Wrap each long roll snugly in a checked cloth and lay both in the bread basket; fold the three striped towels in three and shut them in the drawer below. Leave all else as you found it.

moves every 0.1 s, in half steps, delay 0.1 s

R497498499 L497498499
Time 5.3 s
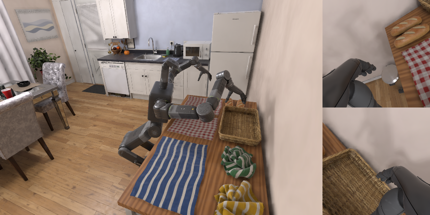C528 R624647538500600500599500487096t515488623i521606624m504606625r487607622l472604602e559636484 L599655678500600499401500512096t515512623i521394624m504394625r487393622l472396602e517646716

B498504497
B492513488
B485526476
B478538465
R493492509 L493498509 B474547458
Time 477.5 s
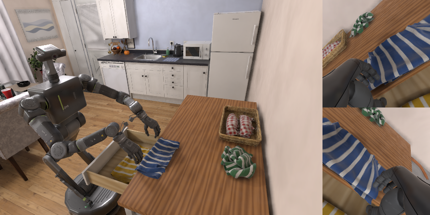C528 R450683443500600500593500463041t515519625i521575625m504575625r487575622l473578610e352657439 L472683495500600500407500537042t515482624i521425625m504425625r487424622l472422609e412645573

R507518497498500494500 L518516477499500498500
R509526496498500494500 L520522476
R510530498497500493500 L516528482498500496500
R508532499497500493500 L513530490
R504534500497500493500 L507534497
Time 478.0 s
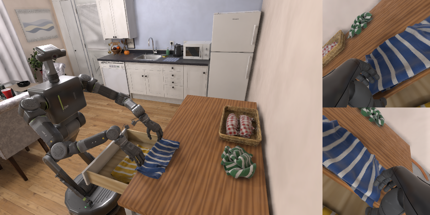C528 R453689441505600498593495463049t515515625i521579625m504579625r487580622l473582610e351660440 L477689489502600500407501537042t515482624i521425625m504425625r487424622l472422609e411645566

R502534499498500494500 L504532500
R500528500498500494500 L500526500
R498522501498500494500 L500518500
L498508501
L498502501
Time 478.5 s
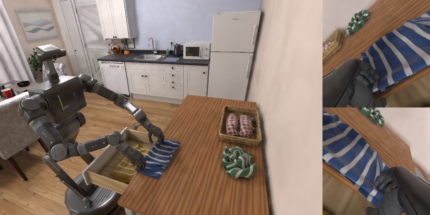C528 R454697441510599496593490463049t515515625i521579625m504579625r487580622l473582610e348663441 L478696489502600500407502537042t515482624i521425625m504425625r487424622l472422609e409647564

hold
R498500501
hold
R496500502498500496500m500501500 L494498502499500498500
R494502502496500491500 L489498505498500494500
R493504503494500485500 L482500508496500491500
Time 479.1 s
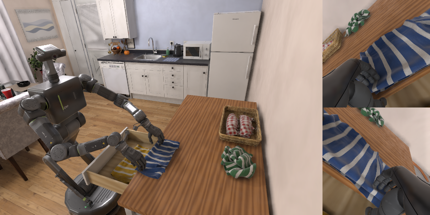C528 R454697441512599496592487464049t515515625i521579625m504579625r487580622l473582610e347664441 L478696489503600499407503537042t515482624i521425625m504425625r487424622l472422609e409648565

R491504504492500482500 L478502509494500485500
R491506504491500480500 L476504510491500478500
R493506503493500479500 L478506509489500474500
R493504503494500481500 L480508509488500472500e483532542
R493504503492500482500m500499500 L482508508488500472500
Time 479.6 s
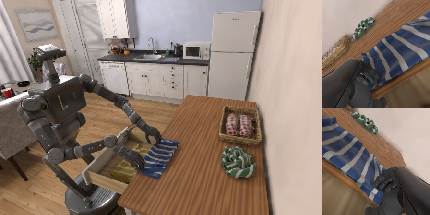C528 R453698442527596489589471465050t515515625i521579625m504581625r487580622l473582610e339670441 L473697491519598493409521536042t515482624i521425625m504425625r487424622l472422609e406656576

R494506502493500483500 L481508506489500474500
R494504502493500483500e479514502 L484506504490500476500
R494502502494500485500m500498500 L486504504491500480500
R494502502495500489500 L491504504493500483500
R496502502499500492500m500499500 L495502504497500488500
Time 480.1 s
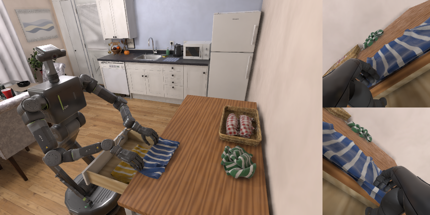C528 R452699442540590484584457467050t515515625i521579625m504580625r487580622l473582610e334674442 L471699492539591485415542533042t515482624i521425625m504425625r487424622l472422609e401663581

R498500501
L498498501499500498500
hold
hold
hold
Rm500499500 L498488501
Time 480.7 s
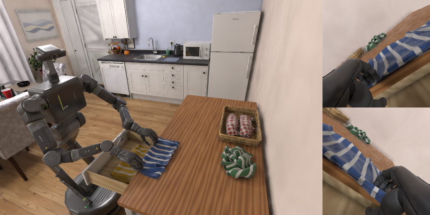C528 R452700442543589484583454467050t515515625i521579625m504580625r487580622l473582610e333674442 L470699492542589483417545533042t515482624i521425625m504425625r487424622l472422609e400664582

L499478498
L505476496
L510482493
L516490491501500502500
Rm500498500 L519496490
